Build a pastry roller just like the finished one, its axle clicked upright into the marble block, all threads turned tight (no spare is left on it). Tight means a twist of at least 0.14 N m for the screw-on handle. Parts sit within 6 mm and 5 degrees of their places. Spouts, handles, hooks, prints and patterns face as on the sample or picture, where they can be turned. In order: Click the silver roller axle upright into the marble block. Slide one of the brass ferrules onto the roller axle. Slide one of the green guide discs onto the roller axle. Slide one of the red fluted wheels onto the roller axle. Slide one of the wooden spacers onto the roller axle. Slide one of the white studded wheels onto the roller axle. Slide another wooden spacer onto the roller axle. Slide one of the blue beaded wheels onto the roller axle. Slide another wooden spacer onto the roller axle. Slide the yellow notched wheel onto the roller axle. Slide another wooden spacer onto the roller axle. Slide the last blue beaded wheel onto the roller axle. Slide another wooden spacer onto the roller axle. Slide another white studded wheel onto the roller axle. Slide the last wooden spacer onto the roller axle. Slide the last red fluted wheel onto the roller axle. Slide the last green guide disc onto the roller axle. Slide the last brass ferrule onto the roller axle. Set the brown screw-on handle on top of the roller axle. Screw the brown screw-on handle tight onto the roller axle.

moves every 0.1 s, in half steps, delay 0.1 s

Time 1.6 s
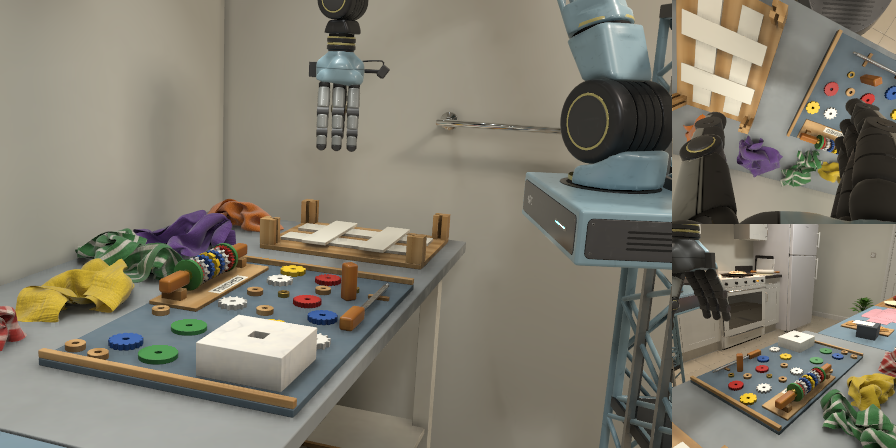C512 R503543667500600500497500400152t500408676i530590678m500590678r470590678e586410619

hold
Ri500503499r500503499
Ri500513494r500513494
Ri500520490r500520490
Ri500528483r500528483
Ri500522485r500522485
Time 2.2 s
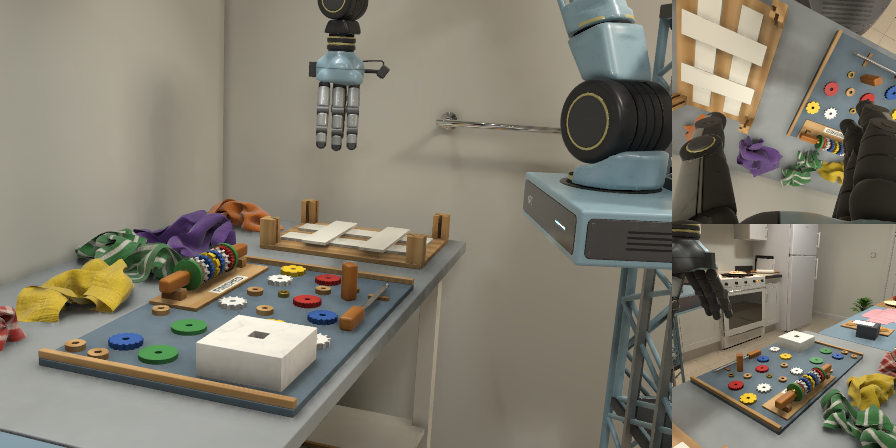C512 R503543667500600500497500400152t500408676i530606671m500590678r470606671e586410619

Ri500512491r500512491
Ri500506495r500506495
Rr500503497
hold
R502504488500496500500t500504500i500502498m500497500r500502498
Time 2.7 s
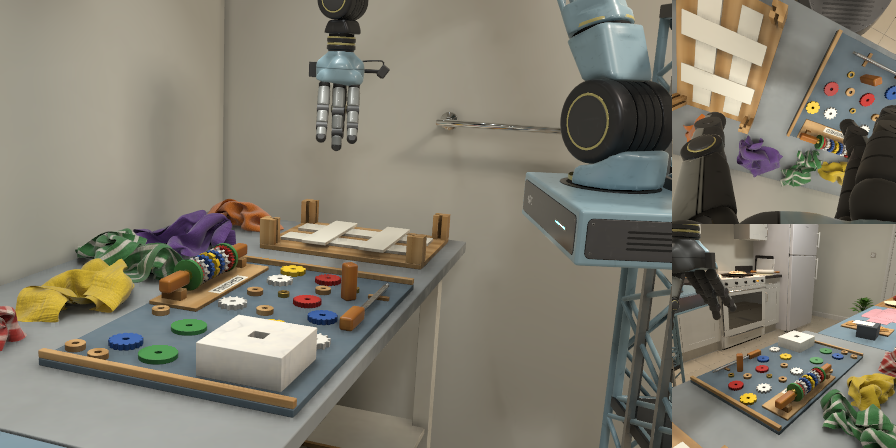C512 R503543667500600500497500400152t500407676i530623659m500590678r470622659e586410619

R504512469498488502500t500507500m500493500
R506520453499482504500t500510500m500490500
R506524445497480505500t500510500m500490500
R508524438497478505500t500510499m500490499
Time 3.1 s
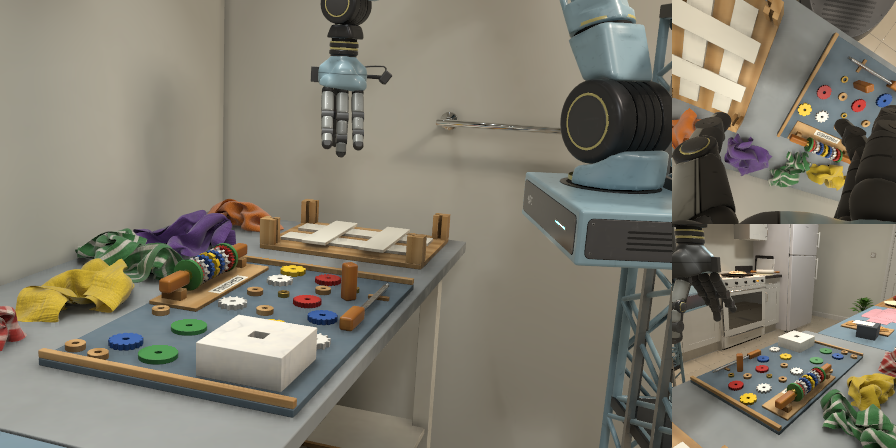C512 R503546660498600499507499400142t500416676i530622659m500581679r470622660e587409617

R508524438497478505500t500508499m500490499
R508524438497478505500t500507500m500490500
R508526438497478505500t500506500m500490500
R508526438495476505500t500507500m500489500
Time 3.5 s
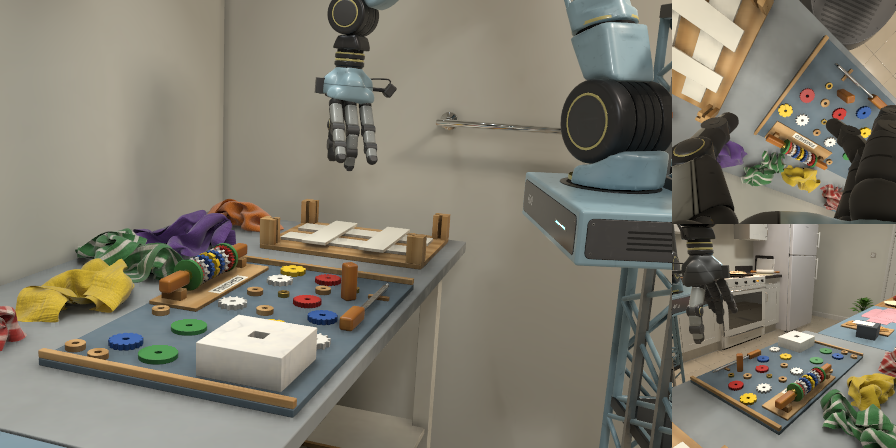C512 R505551647495600496523498403120t500425676i530622659m500569678r470622660e589407614

R508526438495476505500t500507500m500488500
R508526440497478505500t500508500m500488500
R508526440497478505500t500508500m500488500
R508524438497478505500t500509500m500488500
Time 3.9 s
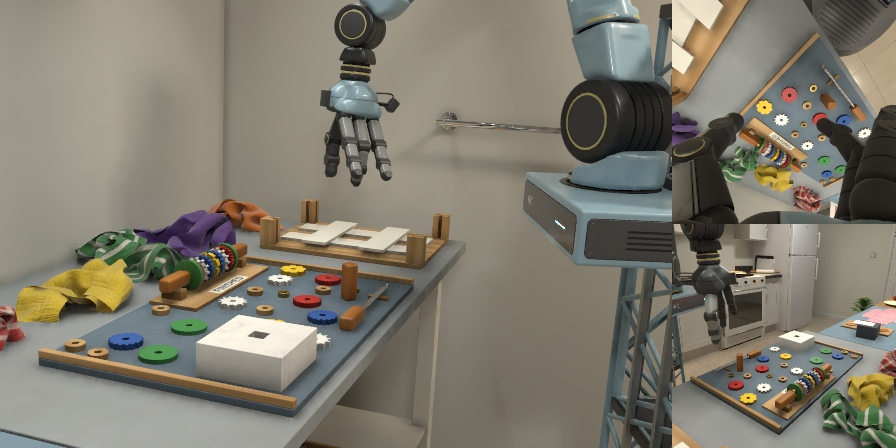C512 R506557634493599493540496408098t500433676i530622659m500554678r470622660e589407613

R508526438495478505500t500509500m500489500
R506526439495476505500t500509499m500489500
R506526439497476505500t500509500m500488500
R508526438497478505500t500509500m500488500
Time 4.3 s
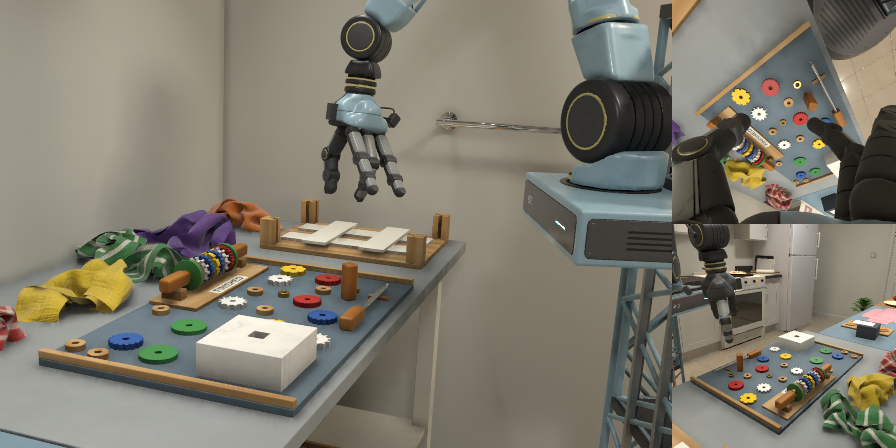C512 R508563620491599489555496417075t500443676i530622659m500541678r470622660e589407613

R508526438497478505500t500510500m500495500
R508524440497478505500t500511500m500495500
R508524438495478505500t500512500m500496500
R507526436495478505500t500512500
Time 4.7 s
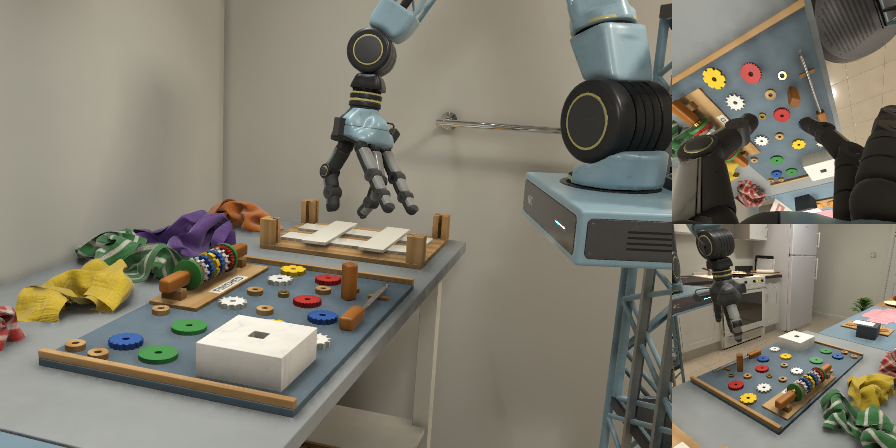C512 R510568607490598485568496427055t500454676i530622659m500532678r470622660e587408614

R506526439497476505500t500512500m500498500
R506526439497476505500t500504499i500502498m500493498r500502498
R508524438497478505500t500512496i500499501m500479493r500499501
R508526440497478505500t500503500i500503498m500501501r500503497
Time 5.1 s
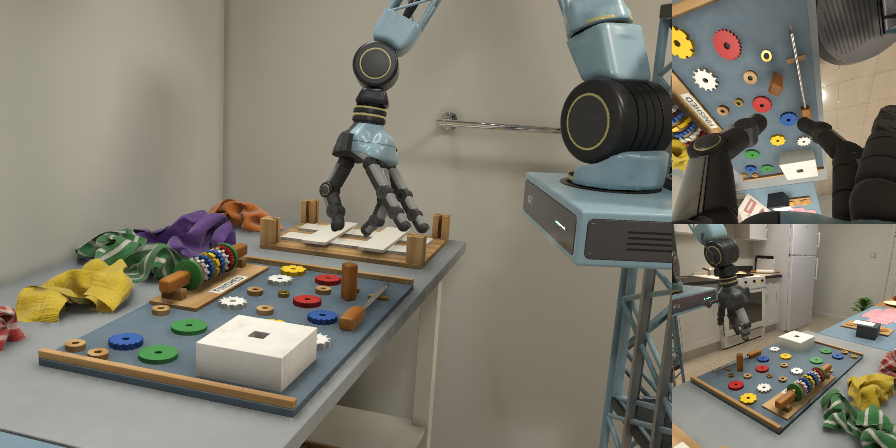C512 R511574593490598481580497440038t500465676i530622660m500526677r470622660e583410617

R506526441495478505500t500504500i500503497m500501501r500503497
R506528441495478505500t500499502m500512504r500504496
R506530445497480505500i500503497m500506501r500505496
R506532453499482504500
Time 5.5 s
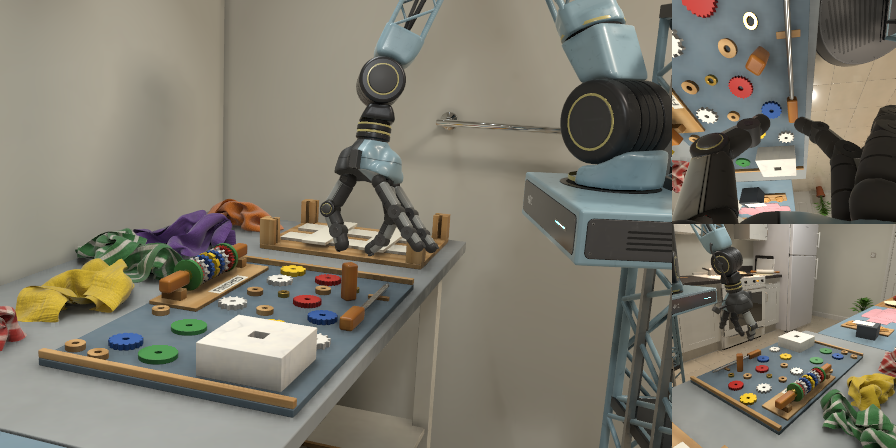C512 R513580580490597477589499454034t500469676i530622660m500526678r470621660e576413619

R505534461498486502500m500502500r500504497
R504534473498490502500i500504496r500501499
R501534482498494502500
R500534488498496500500
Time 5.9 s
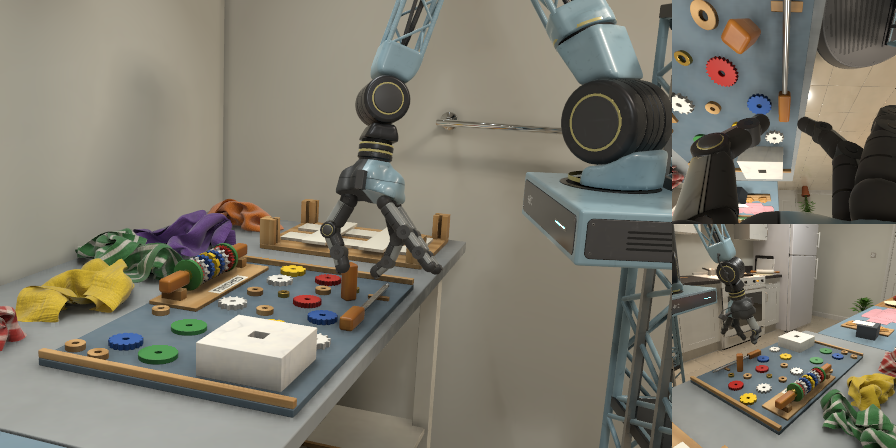C512 R513587573490596475593500463038t500468676i530622659m500529678r470625657e566417619

R501536492498496500500i500504496
R501536496r500502498
R501532496
R500522498
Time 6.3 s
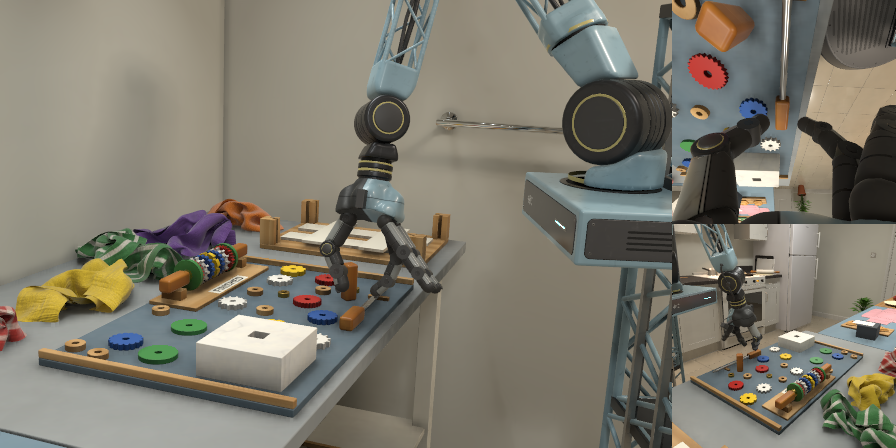C512 R514595571490596474594500465038t500468676i530622659m500529678r470623659e557422620

R500510500
hold
hold
R500502500t500501500i500503497r500502498
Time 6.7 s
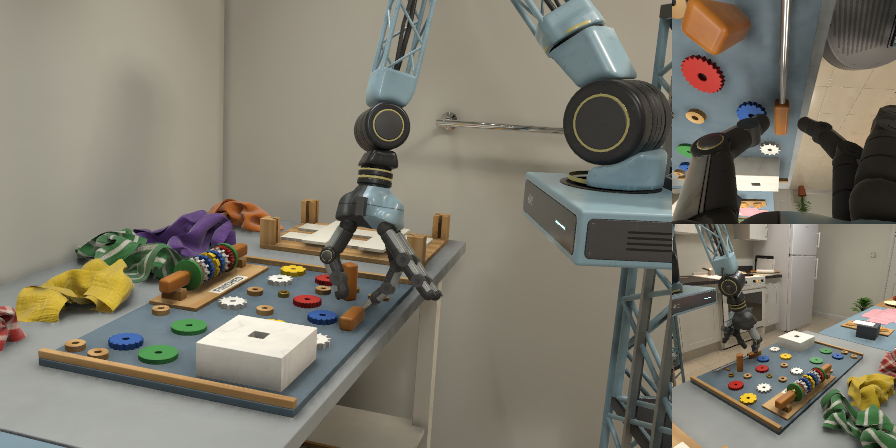C512 R514597571490596474594500465038t500468676i530622659m500529678r470623659e554424619

R498512502502498500500m500499500
R499522504t500506498i500501499m500492498r500501499
R499528504500498500500t500502500i500503497m500499500r500503498
R501526504t500504499i500503497m500495499r500502498
